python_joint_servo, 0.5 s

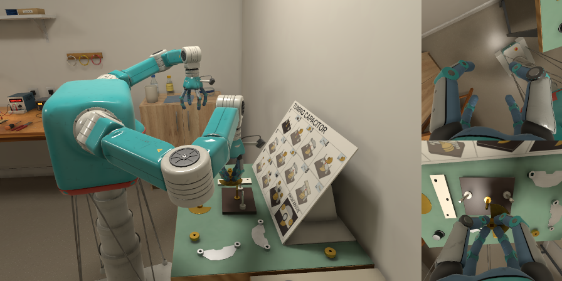R joints 56 74 -40 122 -88 102 32, 385 -322 951, 0 -1 -100, -90 -45 1, 13, tips 0 -14 122, 14 0 122, 0 13 122, -13 0 122. L joints 96 56 -65 111 -72 97 -3, 400 161 1049, 0 0 -100, 17 -98 0, 80, tips 0 46 123, 47 0 124, 0 -47 124, -47 0 124. Torso joints 399. Base. Camera 123 -1006 1376, 26 88 -39, 95 -30 -3
right.servo_j([0.978, 1.290, -0.693, 2.121, -1.531, 1.776, 0.557])
right.gripper.move(0.013)
right.move_thumb(0.000, -0.014, 0.122)
right.move_index(0.014, 0.000, 0.122)
right.move_middle(0.000, 0.013, 0.122)
right.move_ring(-0.013, 0.000, 0.122)
left.servo_j([1.680, 0.985, -1.135, 1.935, -1.263, 1.699, -0.051])
left.gripper.move(0.080)
left.move_thumb(0.000, 0.046, 0.123)
left.move_index(0.047, 0.000, 0.124)
left.move_middle(0.000, -0.047, 0.124)
left.move_ring(-0.047, 0.000, 0.124)
torso.move(0.399)
base.move(0.000, 0.000, 0.000)

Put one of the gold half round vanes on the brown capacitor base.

right.servo_j([0.994, 1.238, -0.722, 2.038, -1.576, 1.772, 0.592])
right.gripper.move(0.000)
right.move_thumb(0.000, -0.008, 0.119)
right.move_index(0.004, -0.001, 0.117)
right.move_middle(0.000, 0.004, 0.118)
right.move_ring(-0.004, -0.001, 0.118)
